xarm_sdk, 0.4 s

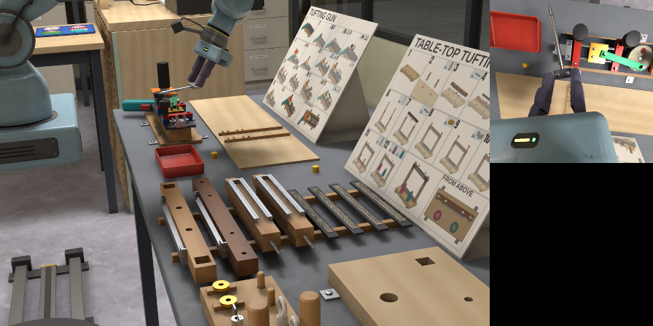R 455 56 903, -54 -7 -84, -29 95 11, 27. Base. Camera 177 -1427 1218, 24 91 -33, 96 -27 -4
arm.set_servo_cartesian([455.3, 56.1, 902.8, 172.9, -32.1, -159.5])
arm.set_gripper_position(317)
base.move(0.0, 0.0, 0.0)

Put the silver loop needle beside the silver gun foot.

arm.set_servo_cartesian([445.7, 82.1, 903.0, 176.5, -33.0, -123.1])
arm.set_gripper_position(203)
base.move(0.0, -0.2, 0.0)
